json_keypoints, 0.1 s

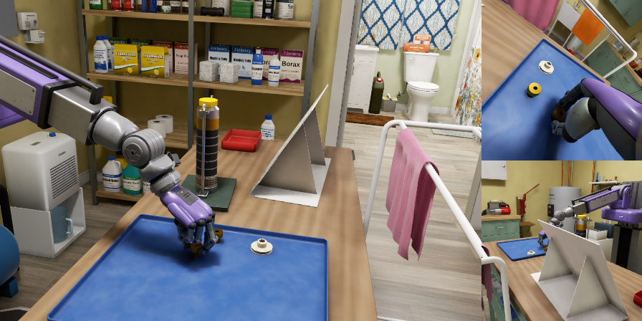R 689 -92 29, 0 3 -100, 97 -22 0, 24, tips 14 27 122, 23 66 123, 6 67 122, -8 29 65, -17 31 57. Base. Camera 908 -838 503, -17 92 -34, 98 19 5
{"arm": {"points": [688.5, -94.9, 148.8, 667.4, -86.9, 28.8, 710.8, -96.8, 28.8], "thumb": [13.6, 26.8, 122.1], "index": [23.1, 66.0, 123.3], "middle": [5.7, 66.6, 122.1], "ring": [-7.8, 28.8, 65.0], "little": [-16.8, 31.1, 56.9]}, "base": [0.0, 0.0, 0.000]}

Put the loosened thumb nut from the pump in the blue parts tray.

{"arm": {"points": [689.8, -93.8, 167.0, 662.7, -85.5, 47.1, 716.6, -97.8, 46.9], "thumb": [14.6, 22.8, 122.1], "index": [23.2, 73.3, 123.3], "middle": [5.7, 71.9, 122.9], "ring": [-7.8, 29.8, 72.0], "little": [-17.8, 31.1, 61.9]}, "base": [0.0, 0.1, 0.000]}
